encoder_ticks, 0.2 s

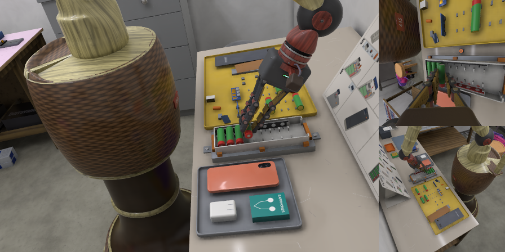R joints 17 35 30 91 -14 55 -100, 415 -170 830, -54 -4 -84, 84 7 -54, 17. Torso joints 257. Camera 435 -822 1314, -20 79 -58, 98 11 -19
2236,2446,2390,3087,1892,2676,910,17,257

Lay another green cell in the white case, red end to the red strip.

2233,2460,2394,3078,1887,2669,920,11,257
